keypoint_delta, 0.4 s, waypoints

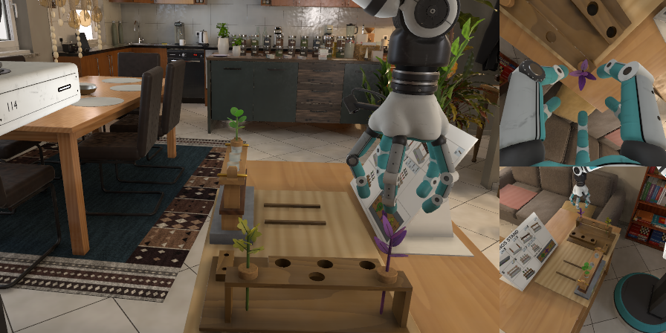R 224 234 582, 0 100 0, 98 0 -21, 78, tips 0 -47 147, 44 -15 146, 28 38 147, -27 38 146, -44 -14 146. Base. Camera 475, 1 32 95, 100 -2 0

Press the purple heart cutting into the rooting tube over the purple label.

R500510499506501500497500501t500501500i500500500m500499500r500499500l500499500 B500500500
